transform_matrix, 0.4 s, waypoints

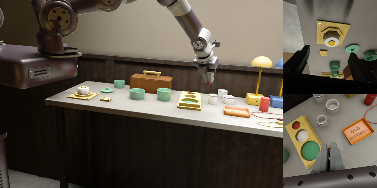R 571 -557 154, 59 -11 -80, -17 -98 0, 9. L 414 109 145, 20 -42 -89, 97 21 12, 90. Base. Camera -498 -764 379, 86 43 -28, 46 -89 4
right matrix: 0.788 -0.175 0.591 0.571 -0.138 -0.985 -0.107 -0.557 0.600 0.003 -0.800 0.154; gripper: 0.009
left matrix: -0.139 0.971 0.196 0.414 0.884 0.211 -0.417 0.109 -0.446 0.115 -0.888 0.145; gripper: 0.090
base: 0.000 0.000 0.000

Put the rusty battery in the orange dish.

right matrix: 0.760 -0.234 0.606 0.577 -0.183 -0.972 -0.147 -0.578 0.624 0.000 -0.782 0.155; gripper: 0.000
left matrix: -0.138 0.971 0.195 0.413 0.885 0.209 -0.416 0.109 -0.445 0.115 -0.888 0.145
